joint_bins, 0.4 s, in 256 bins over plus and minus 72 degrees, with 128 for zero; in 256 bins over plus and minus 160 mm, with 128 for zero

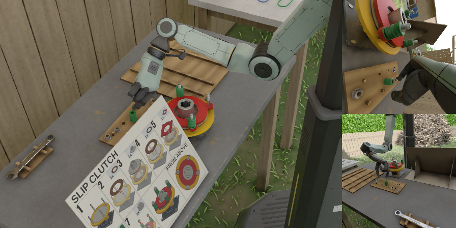R joints -61 22 83 47 -88 -119, 229 596 85, 7 59 -81, -99 12 0, 22, tips 19 28 149, 20 84 150, 8 52 89, -13 48 80. Torso joints 696. Base. Camera -979 540 1149, 72 -4 -69, -11 -99 -6

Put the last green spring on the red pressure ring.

124 126 131 126 133 133 51 128 128 128 128 128 128 128 128 128 128 128 128 128 128 128 128
